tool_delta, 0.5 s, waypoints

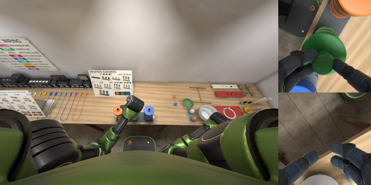R 518 759 95, 0 100 0, -88 -1 48, 16, tips 0 -17 145, 12 16 147, -12 16 147. L -48 688 258, 0 100 -3, -38 2 93, 21, tips 0 19 143, 12 -19 145, -12 -20 146. Base. Camera 923, 0 86 51, 100 0 0

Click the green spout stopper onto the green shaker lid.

R500500500500501500501t500499501i500500500m500500500 L500500491500498500485t500470485i500525489m500528488 B500501500
